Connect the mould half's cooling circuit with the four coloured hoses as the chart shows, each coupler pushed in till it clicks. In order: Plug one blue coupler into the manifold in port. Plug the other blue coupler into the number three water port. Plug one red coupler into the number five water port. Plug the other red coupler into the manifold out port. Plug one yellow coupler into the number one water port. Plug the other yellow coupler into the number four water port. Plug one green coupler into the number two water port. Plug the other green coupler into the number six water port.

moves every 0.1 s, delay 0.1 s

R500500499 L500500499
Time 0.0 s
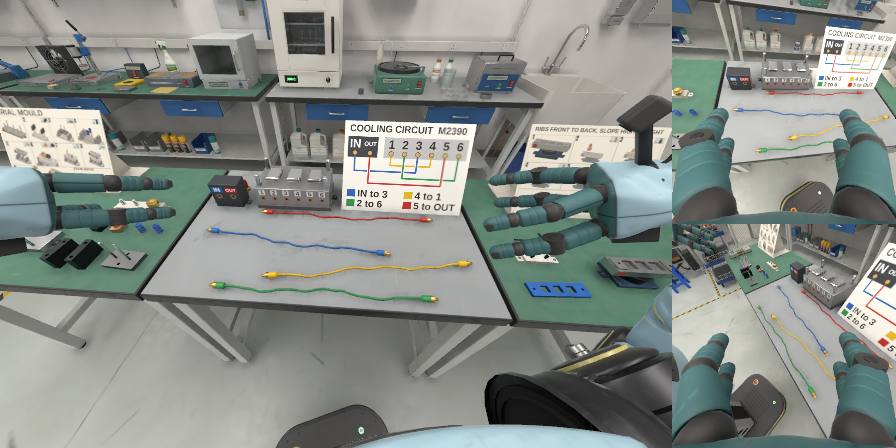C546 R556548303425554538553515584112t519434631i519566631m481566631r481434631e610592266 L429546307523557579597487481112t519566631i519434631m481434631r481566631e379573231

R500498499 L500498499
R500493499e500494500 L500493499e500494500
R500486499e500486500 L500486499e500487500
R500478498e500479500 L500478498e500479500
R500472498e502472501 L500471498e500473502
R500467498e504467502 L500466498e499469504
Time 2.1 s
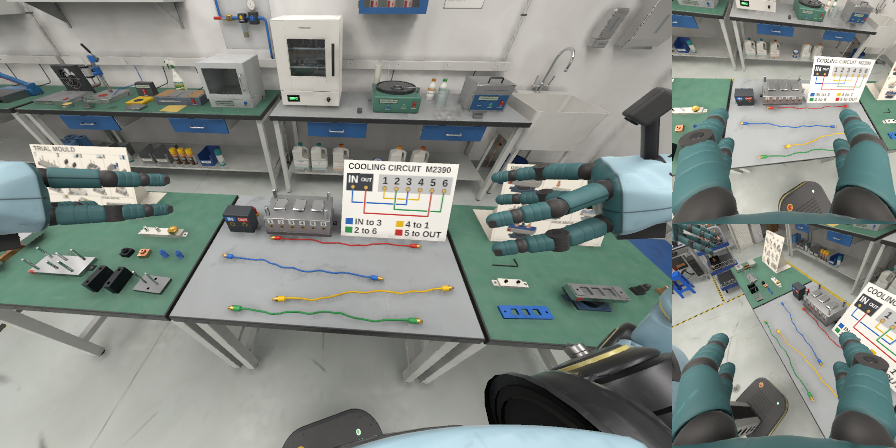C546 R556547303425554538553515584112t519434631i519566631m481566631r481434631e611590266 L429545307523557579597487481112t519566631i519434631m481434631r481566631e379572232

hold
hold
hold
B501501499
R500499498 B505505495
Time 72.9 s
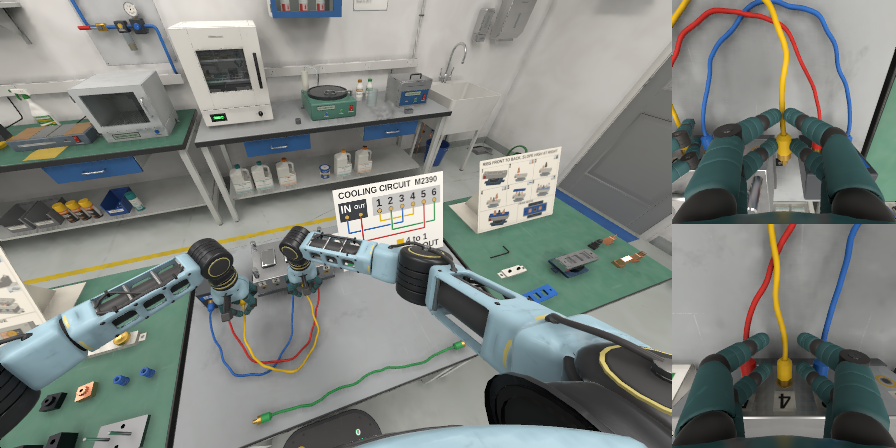C546 R476664338500600500405500470028t519477631i519522631m481522631r481478631e542589303 L437649316501600499404500472001t519507632i519490631m481487630r481513630e394581254

R503473498t500498500i500502500m500502500r500498500
R514463494500505500500
R527460489500510500500e540492511
R543469483500516500500e553496508 Le500497502
R554480478499520500500
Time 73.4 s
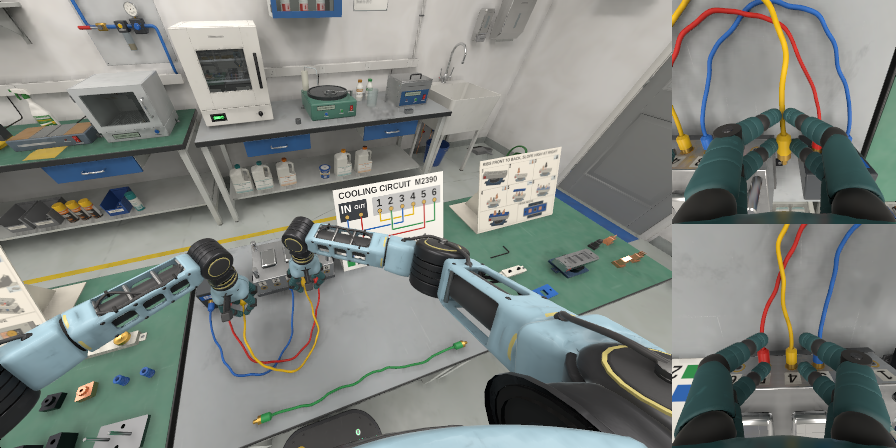C546 R481652336499600501403499476031t519476631i519523631m481524631r481476631e550587306 L437649316501600499404500472001t519507632i519490631m481487630r481513630e395581254

R560491475499523499500
R562496474499524499500
R562499474499524499500
R561500474499524499500
R561500474499524499500
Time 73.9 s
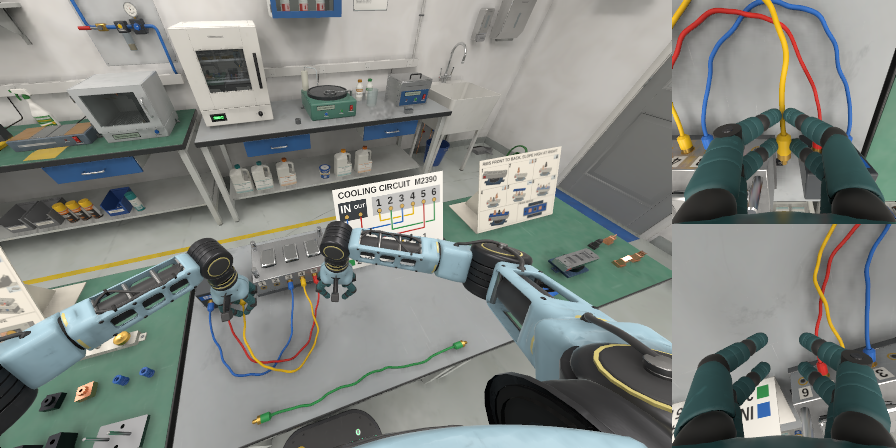C546 R504648327499600501400499507032t519476631i519524631m481524631r481476631e575587304 L436649316500600499404500472001t519507632i519490631m481487630r481513630e394580254

R561500474499524499500 L502499499
R562500474499524499500 L511499502
R562500474499524500500 L522500505501500501500
R562500474499524500500 L530506510
R561500474499524500500 L532514513
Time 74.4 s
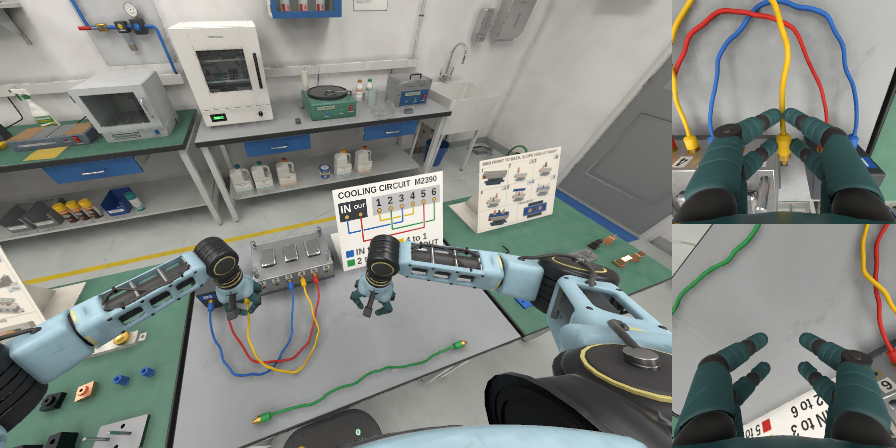C546 R528648317499600501408499540032t519476631i519524631m481524631r481476631e598583293 L440649317500600499404500472001t519507632i519490631m481487630r481513630e395580256

R561500474499524499500 L524523513
R560500474499524499500 L513529512
R560499474499524499500 L503531510
R560499473499523499500 L499528508
R560499473499523499500 L498519504
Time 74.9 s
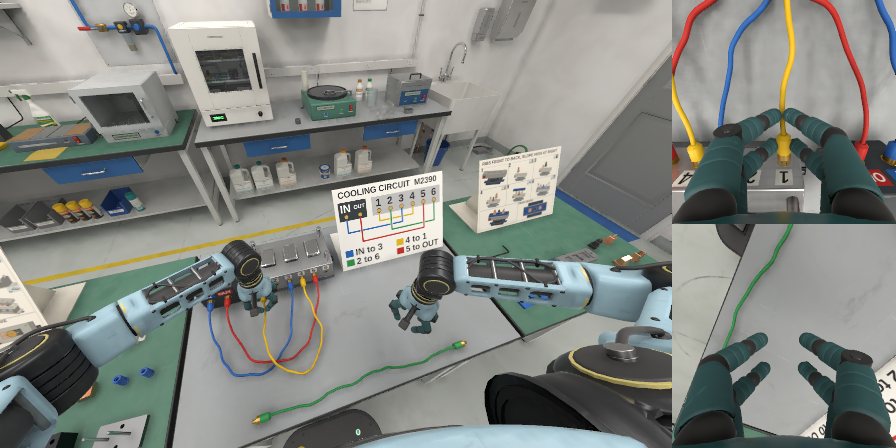C546 R553649307499600501427499568032t519476631i519524631m481524631r481476631e616567278 L447659323500600499404499472001t519507632i519490631m481487630r481513630e404585262

R559500474499523500500
R558502475500524500500
R555506476500524500500
R547517479500523499500 L499500499501500500500
R537528484499522499500
